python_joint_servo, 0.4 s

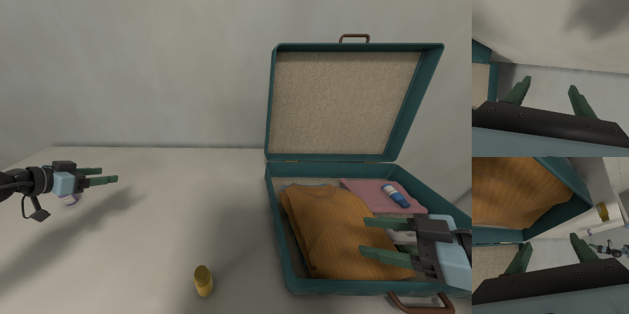R joints 126 103 -103 139 -76 37 -24, 392 -293 184, 51 63 -59, -77 63 0, 75. L joints 104 84 -80 106 -85 29 -9, 583 415 194, 76 -38 -52, 44 90 0, 74. Torso joints 399. Base. Head 0 34. Camera 205 0 522, 83 0 -56, 0 -100 0
right.servo_j([2.192, 1.791, -1.795, 2.428, -1.319, 0.640, -0.417])
right.gripper.move(0.075)
left.servo_j([1.817, 1.467, -1.403, 1.851, -1.475, 0.506, -0.159])
left.gripper.move(0.074)
torso.move(0.399)
base.move(0.000, 0.000, 0.000)
head.move(0.000, 0.600)

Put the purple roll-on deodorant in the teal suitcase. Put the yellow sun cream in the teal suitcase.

right.servo_j([2.192, 1.789, -1.794, 2.427, -1.321, 0.641, -0.415])
left.servo_j([1.817, 1.466, -1.403, 1.849, -1.473, 0.506, -0.162])
base.move(-0.017, 0.069, 0.000)
